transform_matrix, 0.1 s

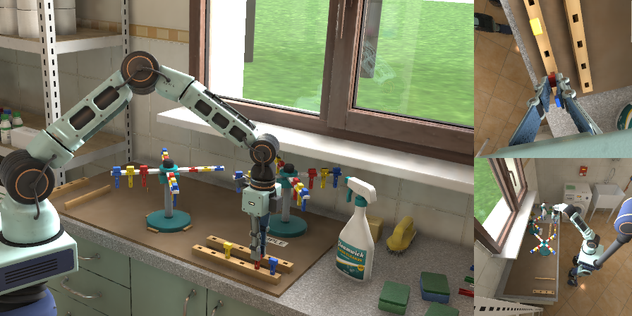R 518 -275 985, 0 1 -100, 95 32 0, 13. Base. Camera -347 -1251 1695, 59 74 -33, 79 -61 4
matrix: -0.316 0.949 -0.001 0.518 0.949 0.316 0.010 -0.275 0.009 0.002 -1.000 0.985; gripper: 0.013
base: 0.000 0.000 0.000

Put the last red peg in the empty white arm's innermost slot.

matrix: -0.316 0.949 -0.001 0.518 0.949 0.316 0.009 -0.275 0.009 0.002 -1.000 0.986; gripper: 0.000
